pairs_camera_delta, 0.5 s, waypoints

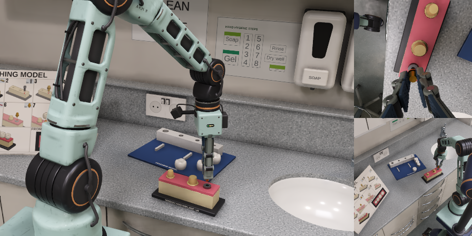R 84 143 1058, 3 93 37, -8 -37 93, 14. Base. Camera 639, 4 -93 -37

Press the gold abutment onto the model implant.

position x=+1 y=+11 z=+5 grip=-14 | base forward=+0 left=+0 turn_left=+0.0
